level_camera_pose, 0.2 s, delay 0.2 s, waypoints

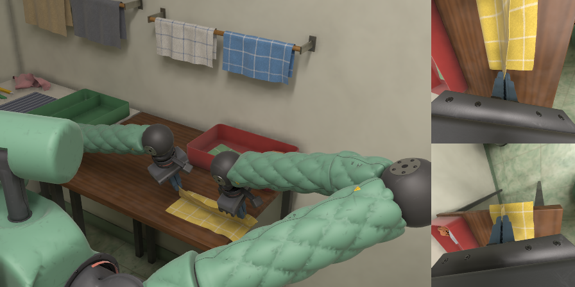R 86 840 1122, 22 91 34, -51 40 -76, 2. L -103 835 1251, 21 92 32, -76 36 -55, 2. Camera 903, 1 48 88, 100 -2 0
R522710531522591534449540424002 L474709563521592532424536445002

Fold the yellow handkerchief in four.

R522710531522591534449540424003 L474709563521592532425536445003
